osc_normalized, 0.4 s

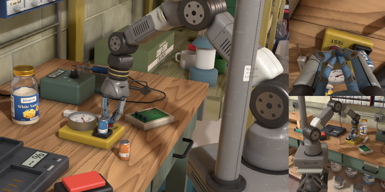R 375 317 58, -2 13 -99, -43 90 13, 1, tips 0 -8 124, 9 0 124, 0 7 125, -9 0 124. Camera -881 589 640, 89 -26 -37, -26 -96 6

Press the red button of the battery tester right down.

[0.006, 0.009, -0.018, 0.000, 0.000, 0.000, 1.00, 0.000, 0.024, -0.011, -0.033, 0.000, -0.015, 0.000, -0.031, -0.020, 0.031, 0.000, -0.020]
